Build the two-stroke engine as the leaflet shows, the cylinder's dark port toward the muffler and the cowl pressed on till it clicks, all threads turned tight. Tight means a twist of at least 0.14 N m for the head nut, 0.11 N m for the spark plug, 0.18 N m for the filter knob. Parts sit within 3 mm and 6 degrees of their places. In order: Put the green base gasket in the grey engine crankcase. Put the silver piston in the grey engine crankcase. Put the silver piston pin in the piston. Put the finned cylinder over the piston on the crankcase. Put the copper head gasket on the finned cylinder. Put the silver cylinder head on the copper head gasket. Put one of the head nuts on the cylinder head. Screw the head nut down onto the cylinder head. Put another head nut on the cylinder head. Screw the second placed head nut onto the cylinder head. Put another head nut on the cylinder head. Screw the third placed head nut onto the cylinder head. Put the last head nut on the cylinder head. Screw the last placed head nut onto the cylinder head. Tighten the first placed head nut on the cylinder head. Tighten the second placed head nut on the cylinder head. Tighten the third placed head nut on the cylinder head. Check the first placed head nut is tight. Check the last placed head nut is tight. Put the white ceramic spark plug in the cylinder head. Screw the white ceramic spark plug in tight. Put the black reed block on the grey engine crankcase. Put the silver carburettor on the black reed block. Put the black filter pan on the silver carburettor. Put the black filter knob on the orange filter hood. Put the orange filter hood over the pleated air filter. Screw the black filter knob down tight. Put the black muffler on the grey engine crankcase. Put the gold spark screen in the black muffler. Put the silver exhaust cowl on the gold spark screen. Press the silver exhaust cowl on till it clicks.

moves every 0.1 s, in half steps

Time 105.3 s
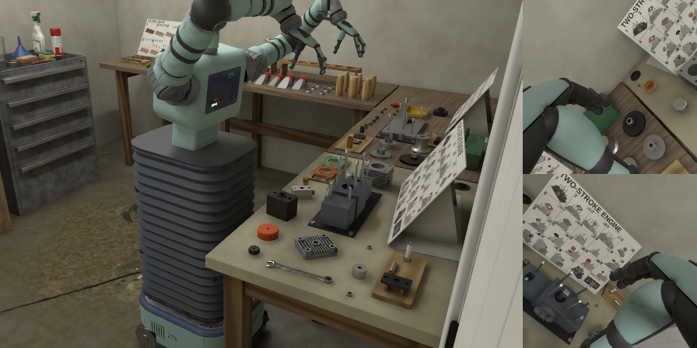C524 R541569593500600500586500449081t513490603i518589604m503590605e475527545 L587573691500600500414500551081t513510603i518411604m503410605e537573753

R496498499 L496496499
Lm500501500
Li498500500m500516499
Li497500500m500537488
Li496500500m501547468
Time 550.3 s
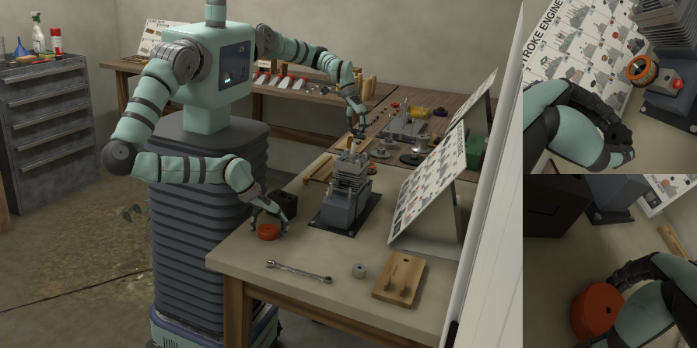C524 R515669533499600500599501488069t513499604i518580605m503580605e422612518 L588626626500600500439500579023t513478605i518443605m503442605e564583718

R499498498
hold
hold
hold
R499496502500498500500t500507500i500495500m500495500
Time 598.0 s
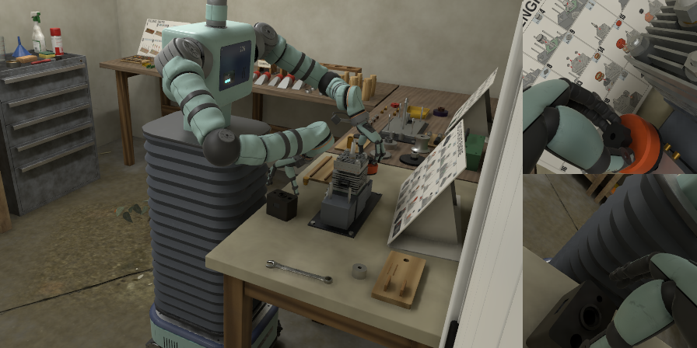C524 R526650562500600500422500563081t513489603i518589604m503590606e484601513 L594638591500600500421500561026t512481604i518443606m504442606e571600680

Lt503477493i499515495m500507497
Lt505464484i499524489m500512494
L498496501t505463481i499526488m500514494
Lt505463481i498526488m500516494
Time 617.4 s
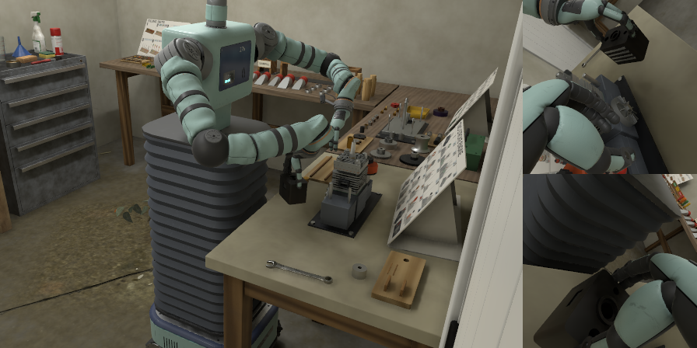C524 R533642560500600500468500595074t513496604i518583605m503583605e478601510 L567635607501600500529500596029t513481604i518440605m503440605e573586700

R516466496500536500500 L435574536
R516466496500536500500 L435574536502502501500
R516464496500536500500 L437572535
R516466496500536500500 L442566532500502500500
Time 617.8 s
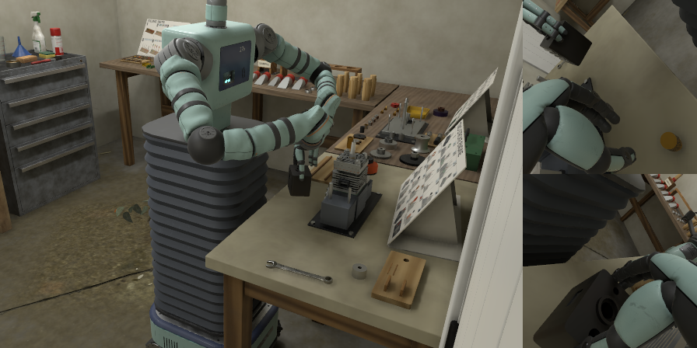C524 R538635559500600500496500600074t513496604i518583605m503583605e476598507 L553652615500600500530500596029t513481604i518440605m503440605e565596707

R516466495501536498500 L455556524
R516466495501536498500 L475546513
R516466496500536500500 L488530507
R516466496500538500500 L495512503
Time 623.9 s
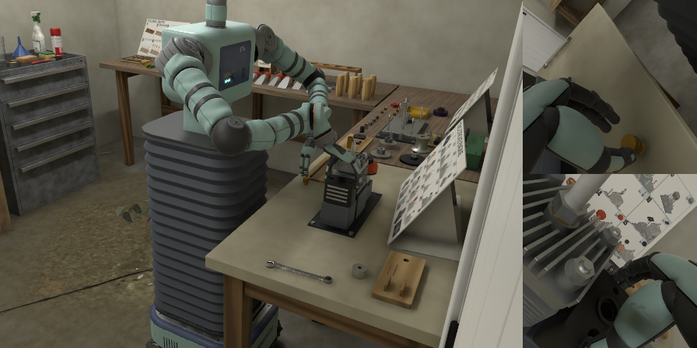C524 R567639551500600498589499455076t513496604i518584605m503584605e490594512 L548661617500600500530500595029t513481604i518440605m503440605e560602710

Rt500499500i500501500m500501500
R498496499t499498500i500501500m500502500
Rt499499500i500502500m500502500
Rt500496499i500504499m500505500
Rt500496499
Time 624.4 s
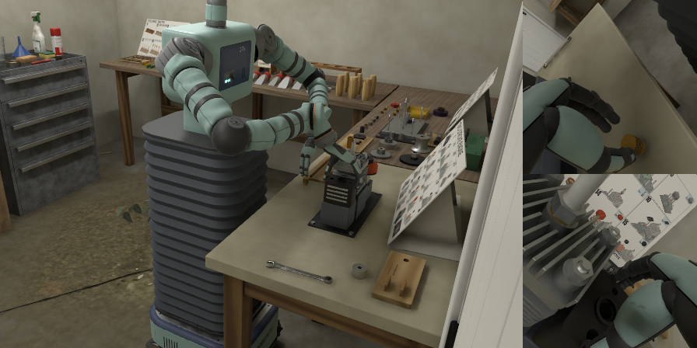C524 R567639551500600498589499455081t513492604i518587605m503587605e490594512 L548661617500600500530500595029t513481604i518440605m503440605e560602710

Rt500497499
Rt500499500
hold
hold
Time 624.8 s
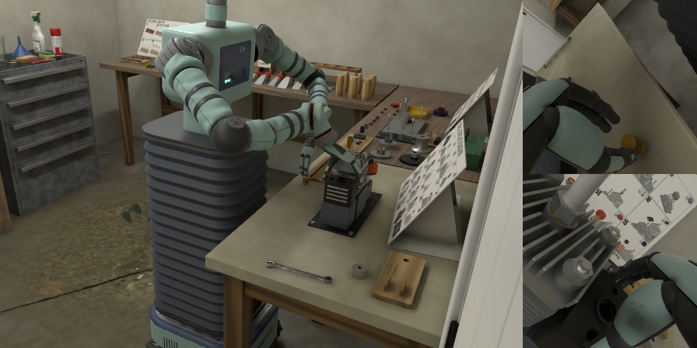C524 R567639551500600498589500455081t513489603i518589604m503590605e490594512 L548661617500600500530500595029t513481604i518440605m503440605e560602710

hold
hold
L498512501
L498526501
L498526499
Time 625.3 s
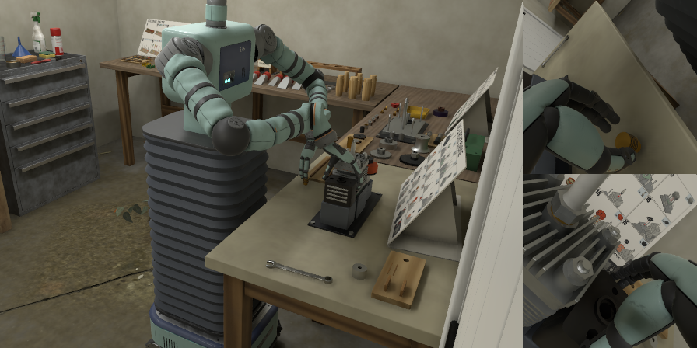C524 R567639551500600498589500455081t513489603i518589604m503590605e490594512 L548664617500600500530500595029t513481604i518440605m503440605e559604710

L500518500
L499508502
hold
L498498499
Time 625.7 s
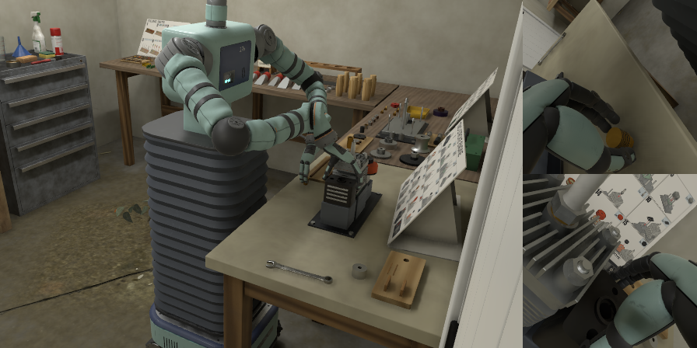C524 R567639551500600498589500455081t513489603i518589604m503590605e490594512 L548667617500600500530500595029t513481604i518440605m503440605e558605709

hold
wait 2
L498498501500502500500t500496500i500504500m500505500
hold
L498496499t500496500i500505500m500505500
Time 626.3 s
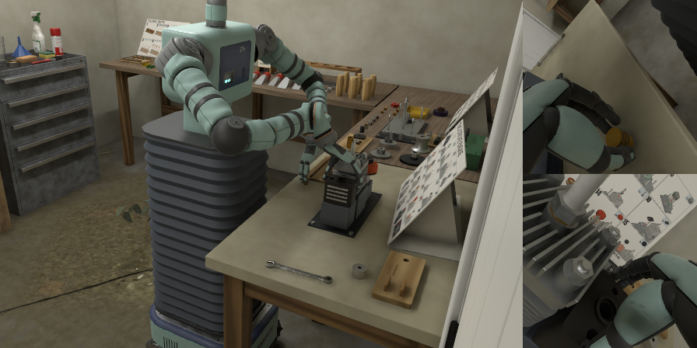C524 R567639551500600498589500455081t513489603i518589604m503590605e490594512 L548667617500600500531500595023t513479604i518443605m503443605e558605709

Lt500496500i500505500m500505500
Li500505500m500505500
Lt500497500i500505500m500505500
Lt500502500i500505500m501500500
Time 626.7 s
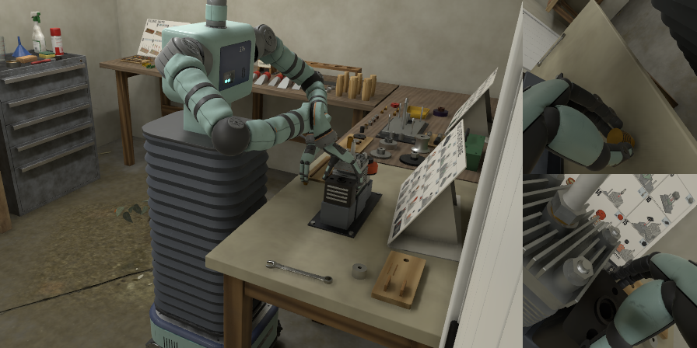C524 R567639551500600498589500455081t513489603i518589604m503590605e490594512 L548667617500600500531500595016t513476604i518448605m503448606e558605709

Li500505500m500499500
Lt500497499i500501499m500502499
Lt500491498i500502499m500504499
L498498501500502500500t500494499m500503499
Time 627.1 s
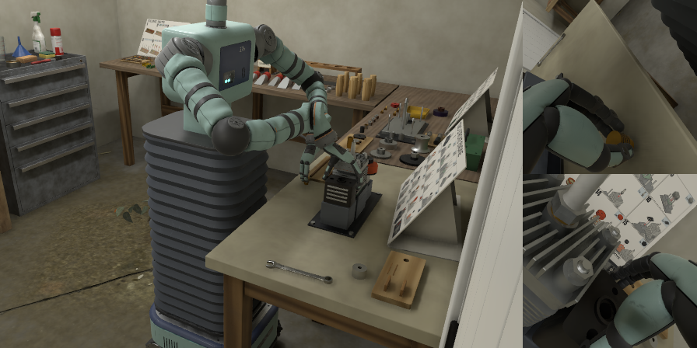C524 R567639551500600498589500455081t513489603i518589604m503590605e490594512 L548667617500600500531500595014t513476604i518451605m503448605e558605709

hold
L498498499500502500500i500502499m500504498
Lt500495499m500504499
hold
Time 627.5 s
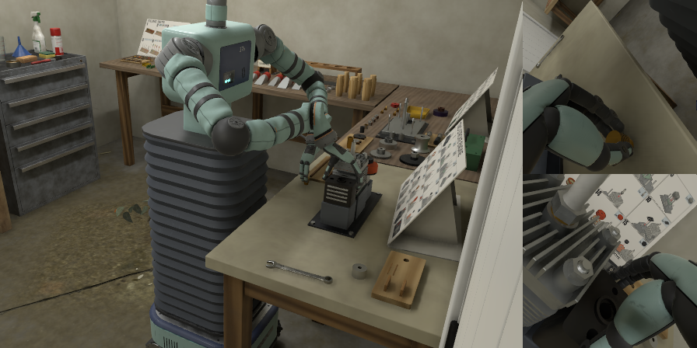C524 R567639551500600498589500455081t513489603i518589604m503590605e490594512 L548667617500600500532500595013t513475604i518452604m503448605e559605709

Lt500494499
hold
R498492501t500503501i500493502m500497500 L499494498
R498462499t500508501i500487501m500491500 L502470486500494500500
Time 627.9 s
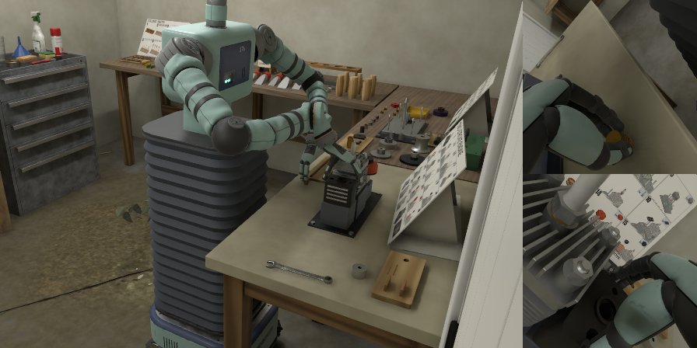C524 R567639551500600498589500455081t513490603i518588604m503589605e490594512 L548667617500600500532500595013t513475604i518452604m503448606e559605709

R499430496t500511501i500484501m500488500 L507444469500486500500
R500422479500504500500t500512500i500488500m500488500 L511432449500478500500e516502467
R500434458500512500500t499512500i500495500m500488500 L514430435500474500500
R501472434500522500500t499511500i500495500m500489500 L515428429500472500500
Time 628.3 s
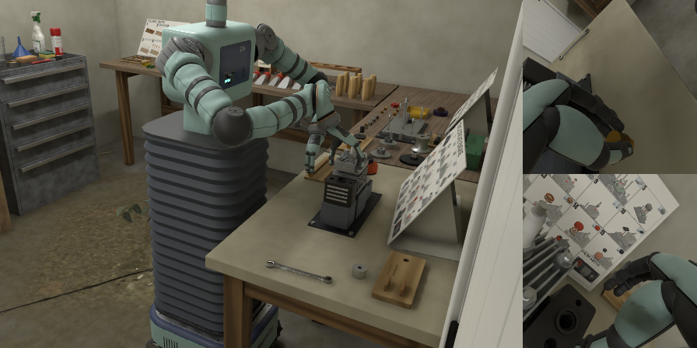C524 R567624546500600498587499451057t513503604i518572605m503575605e490586509 L551654607500600500518500598012t513475604i518452604m503448606e563604701

R505512414500530500500t500505500i500495500m500499500 L515426429498470499500
R505536407502532501500t501513499i500488499m500497499 L515426429498470499500
R505544409500530500500t500501500i500499500m500499500 L515428431500470500500
R505550409499530498500t501511499i500494500m500493500e485512495 L515428431500470500500
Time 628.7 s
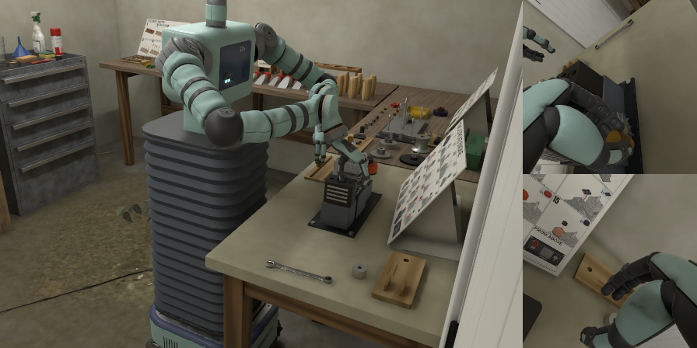C524 R569631527499600499574501433040t513514604i518563605m503570605e486587506 L555638591499600500495500600012t513475604i518452604m503448606e569602686

R504554411499530498500t500497500i500504500m500498500 L517428432499472498500
R503556413501528498500i500503500 L517426432499472498500
R505556416501528498500m500501500 L515428431500470500500
R505556416498528499500 L515440429500468500500
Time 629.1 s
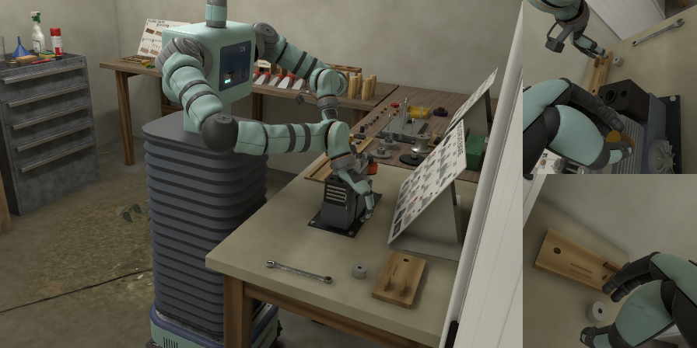C524 R570643507500600501557501418042t513512604i518567605m503567605e484590507 L559622575500600501472499596012t513475604i518452604m503448606e574595667

R505556416498528499500 L518454428498468499500t499494499i500502500m501505498
R504554426499526498500 L518480428498468499500t499493498
R504552439499522498500 L517510430499468498500t499492498i499503499m500506497
R501548463498514499500 L514536440499474498500
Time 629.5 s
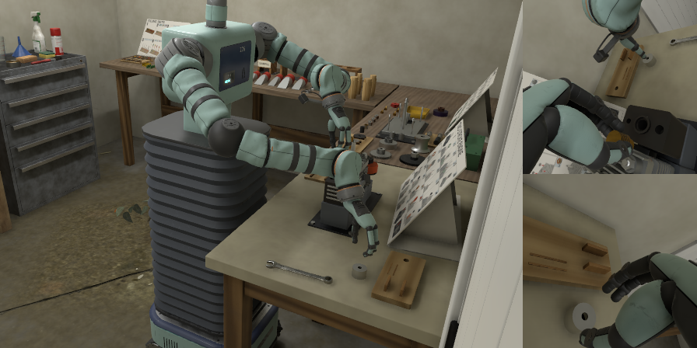C524 R571656490500600501540501408044t513511604i518568605m503567605e488594511 L563618559499600501449499586012t513474604i518452605m504448606e572590649

R499538489 L510550453498480499500
R499520502 L507550471498486499500
R499504504 L505538485499492498500
L502522494499496498500
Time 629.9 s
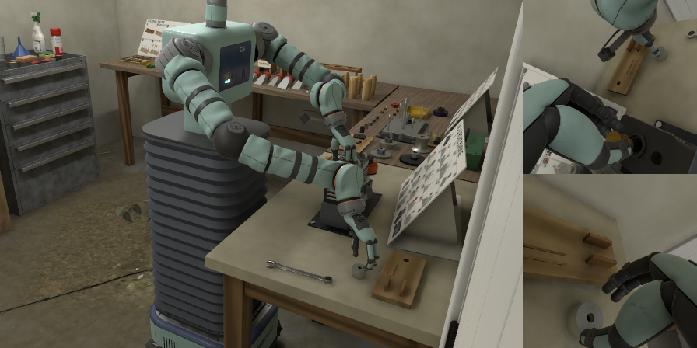C524 R571662488500600501538501407044t513511604i518568605m503567605e490596514 L565629550500600501440499580012t513475604i517452604m503449605e567593642

R499496504 Lt499494498i500501500m501505498
Lt499495498m501504498
hold
hold
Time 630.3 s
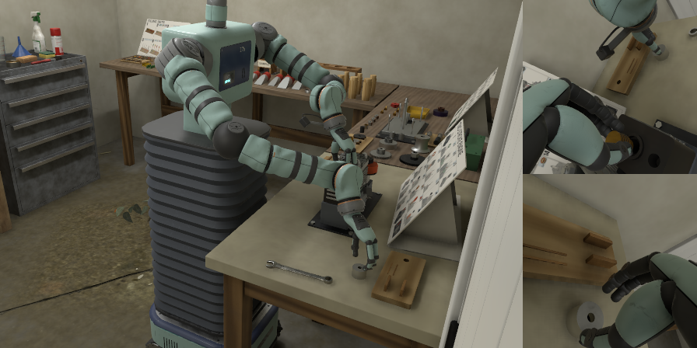C524 R571662488500600500538500407044t513511604i518568605m503567605e490596514 L565630550500600500439500579013t513475604i517452605m503448605e566594641

hold
hold
R498494506 L499496504
hold
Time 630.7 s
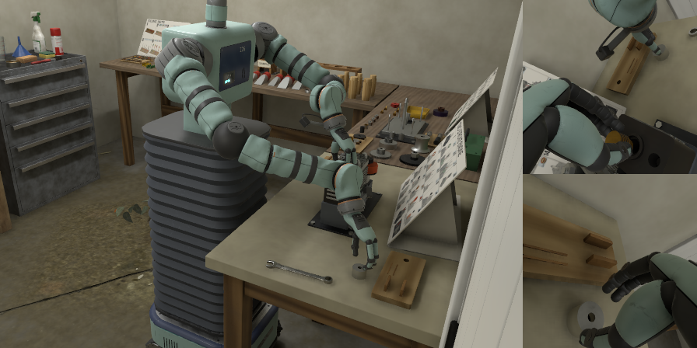C524 R571662488500600500538500407044t513511604i518568605m503567605e490596514 L565630550500600500439500580013t513475604i517452605m503448605e566594641

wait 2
L499498502
L498502499499500502500
L498508499
L499512502
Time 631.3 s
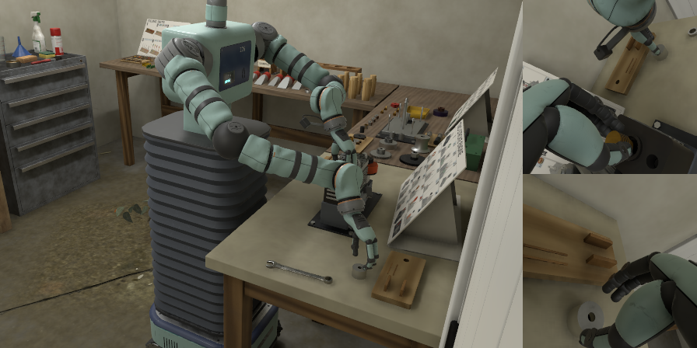C524 R571662488500600500538500407044t513511604i518568605m503567605e490596514 L565631549499600500439499579013t513475604i517452605m503448605e566595641

L499516504
L497518503
L499510502
hold
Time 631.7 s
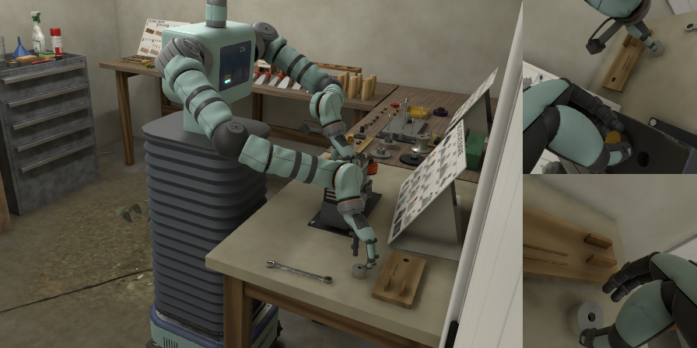C524 R571662488500600500538500407044t513511604i518568605m503567605e490596514 L565635549499600500439499580013t513475604i517452605m503448605e565596642

hold
Lt499496499m500503499
L499498504500502500500t500499500i500501500m500501500
Lt500501500i500499500m500499500
